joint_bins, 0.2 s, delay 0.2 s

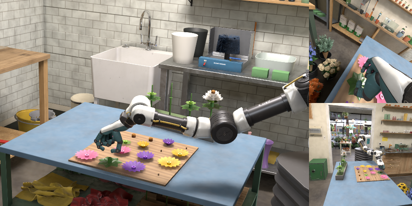R joints 53 18 49 4 -64 27, 681 -428 959, 10 14 -98, 82 -57 0, 15, tips 17 26 107, 17 68 107, 6 44 74, -10 40 66, -21 39 60. Torso joints 391. Base. Camera 906 1154 1702, -23 -92 -32, -97 22 6

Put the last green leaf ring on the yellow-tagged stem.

129 127 126 126 129 128 40 128 128 128 128 128 128 128 128 128 128 128 128 128 128 128 128 128 128 128
